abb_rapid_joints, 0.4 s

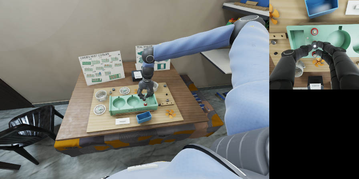R joints 100 50 -115 122 -72 -4 85, 620 -272 937, 0 0 -100, 26 97 0, 9, tips 0 -16 177, 15 15 178, -15 15 178. Torso joints 778. Base. Head -18 47. Camera 133 -31 1593, 65 -20 -73, -30 -95 0
MoveAbsJ [100.2,49.5,-115.4,122.0,-71.6,-4.0,85.4], vmax, fine, tool0;
g_MoveTo 8.7;
Set_thumb [0.0,-16.3,176.8];
Set_index [15.2,14.8,178.3];
Set_middle [-15.2,15.0,178.4];
Set_torso [777.7];
Set_base [0.0,0.0,0.0];
Set_head [-17.6,46.7];

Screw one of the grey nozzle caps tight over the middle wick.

MoveAbsJ [102.1,48.7,-118.1,121.6,-69.8,-3.1,40.5], vmax, fine, tool0;
g_MoveTo 9.2;
Set_thumb [0.0,-16.2,176.6];
Set_index [15.2,15.0,178.0];
Set_base [0.1,0.0,0.0];
